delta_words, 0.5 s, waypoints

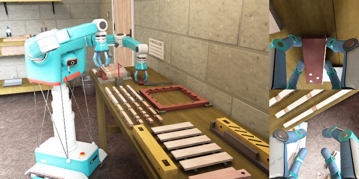R -181 311 1409, 5 100 -5, -83 1 -56, 42, tips 0 -28 123, 28 0 123, 0 28 123, -27 0 123. L 35 491 1710, -4 100 -1, 68 3 74, 52, tips 0 32 122, 33 0 122, 0 -33 123, -33 0 122. Base. Camera 508, 0 31 95, 100 2 0

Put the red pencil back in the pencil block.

R right 0 open 1t500500500i500500500m500500500r500500500 L down 2 tipaway 0 open 18t500510500i510500500m500489500r490500500
